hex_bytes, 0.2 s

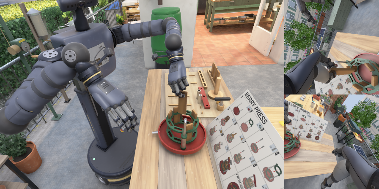R -105 359 375, 0 100 0, 81 0 -58, 96, tips 15 -12 123, 21 106 124, 4 106 125, -13 107 122, -28 104 102. L 128 431 565, 39 91 -17, 42 -1 91, 5, tips 15 -35 124, 24 -54 126, 6 -55 126, -11 -43 56, -22 -42 51. Base. Camera 745, -6 59 80, 100 10 0

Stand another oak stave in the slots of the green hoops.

80080080080080080000080080080080080080080080080080080080080080080086864788885A7F68ACFFF800800800800800800800800800800800800800800800800800800
